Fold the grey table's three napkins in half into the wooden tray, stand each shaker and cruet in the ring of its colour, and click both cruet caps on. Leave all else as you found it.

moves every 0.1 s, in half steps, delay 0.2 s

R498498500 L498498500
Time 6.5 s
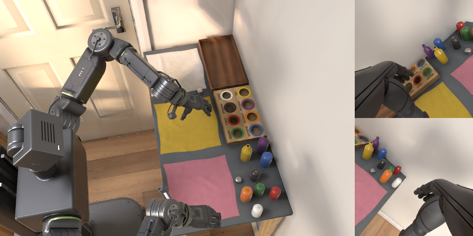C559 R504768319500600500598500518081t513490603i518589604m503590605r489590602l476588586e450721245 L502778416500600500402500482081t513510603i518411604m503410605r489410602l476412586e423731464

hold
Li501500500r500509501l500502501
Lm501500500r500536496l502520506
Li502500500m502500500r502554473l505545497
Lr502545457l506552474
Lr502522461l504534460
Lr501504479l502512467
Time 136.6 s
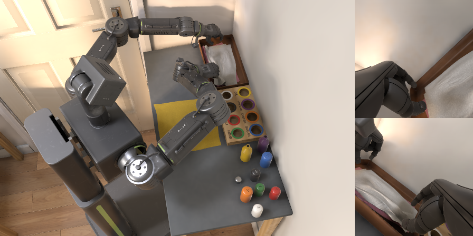C559 R522809490525592529590466529017t513519605i513560606m505536562r492534555l482533550e517749405 L528810538525595519407529477018t513482604i513439605m505464562r491466555l482467550e423762511

hold
hold
R500490498e498490502 L500490496e506488498
R500474498e498476502 L500474496e508472497
R500454498e500460500 L500454496e506456498
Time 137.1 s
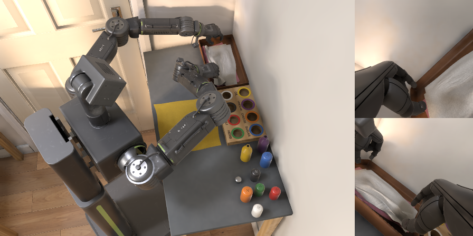C559 R522809490525592529590466529017t513519605i513560606m505536562r492534555l482533550e517749404 L528810538525595519407529477018t513482604i513439605m505464562r491466555l482467550e423763511

R498438496e500446498 L498436496500500500500e504446498
R498434496e500444498 L498434496e504446498
R498442496e500450500 L498442496e504450498
R500448498e500454500 L498448496e506454498
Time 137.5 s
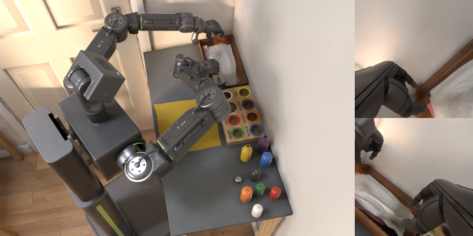C559 R522802490525592529590466529017t513519605i513560606m505536562r492534555l482533550e517743404 L529803538525595519407529477018t513482604i513439605m505464562r491466555l482467550e423757511

R500452498e500456500 L498452498e506456498
R500456498e500458502 L498456498e506458498
R498460496e500458502 L498458496e506456498
R498470496e500468504 L498470496e508466497
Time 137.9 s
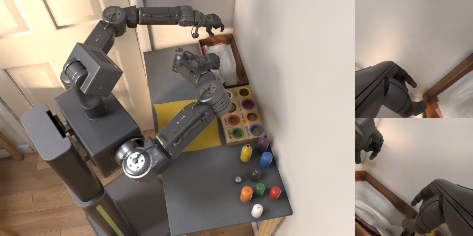C559 R522794490525592529590466529017t513519605i513560606m505536562r492534555l482533550e517735404 L529794538525595519407529477018t513482604i513439605m505464562r491466555l482467550e423748511

hold
hold
hold
hold
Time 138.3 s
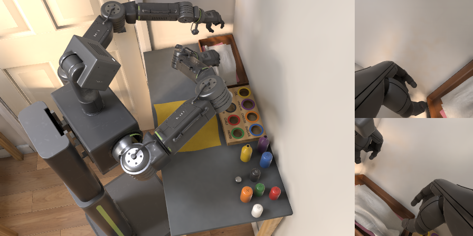C559 R521789490525592529590466529017t513519605i513560606m505536562r492534555l482533550e517729404 L528790538525595519407529477018t513482604i513439605m505464562r491466555l482467550e423742511

hold
B499500499
L498496496 B490501491
B475503477
B459505463
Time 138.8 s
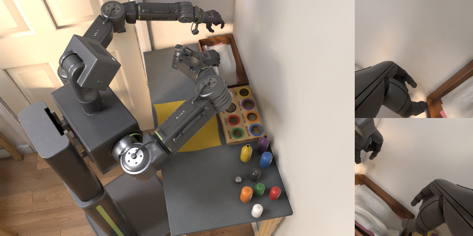C559 R522789489525592529590466529017t513519605i513560606m505536562r492534555l482533550e516729404 L529790538525595519407529477018t513482604i513439605m505464562r491466555l482467550e423742510

B449506454
B445506451
B449506453
B459505462
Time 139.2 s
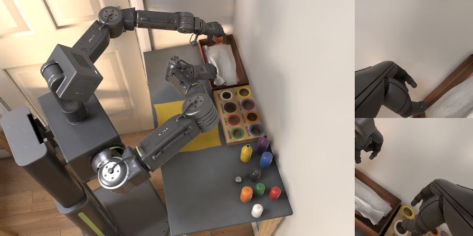C559 R517789468529592526592466518017t513519605i513560606m505536562r492534555l482533550e505728387 L529789515527595516405529488018t513482604i513439605m505464562r491466555l482467550e421741502

B474503476
hold
hold
hold
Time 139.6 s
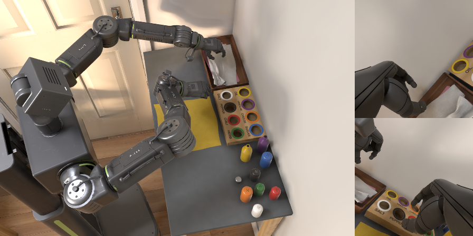C559 R510789450531592523594466509017t513519605i513560606m505536562r492534555l482533550e489729369 L527789496528595513404529497018t513482604i513439605m505464562r491466555l482467550e420742491

hold
hold
hold
hold
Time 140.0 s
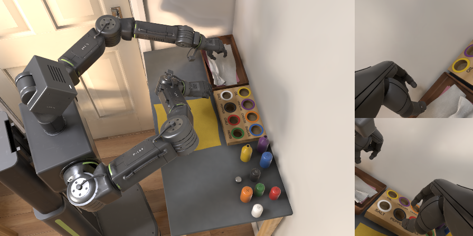C559 R512790451531592523594466510017t513519605i513560606m505536562r492534555l482533550e489729369 L529790497528595513404529497018t513482604i513439605m505464562r491466555l482467550e420742491

hold
hold
hold
hold
